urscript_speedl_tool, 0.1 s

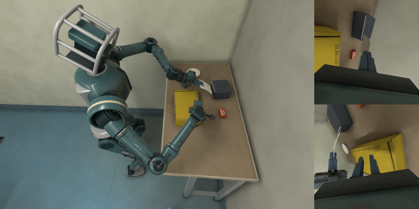R 179 841 601, 15 71 69, -14 70 -70, 18. L 223 797 760, 87 48 1, 48 -87 2, 0. Base. Camera 965, -6 79 61, 100 7 0

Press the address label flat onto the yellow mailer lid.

speedl(in_tool([0.000, 0.000, 0.000, 0.00, 0.00, 0.00]), a=5) # right
rq_move(213) # right
speedl(in_tool([-0.114, -0.096, -0.151, -0.01, -0.04, 0.02]), a=5) # left
rq_move(253) # left
set_base([0.000, 0.000, 0.00])
